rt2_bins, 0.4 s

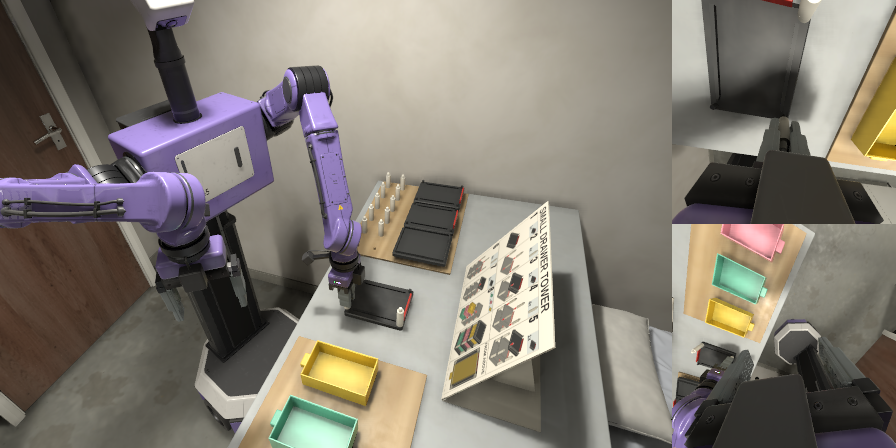R 473 -267 327, 0 0 -100, -58 -82 0, 94. L 491 50 62, 0 0 -100, 33 -94 0, 16. Base. Camera 941 -434 821, -55 57 -62, 75 65 -7

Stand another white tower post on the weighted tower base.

0 128 128 128 128 128 128 0 128 128 121 128 128 128 255 128 128 128
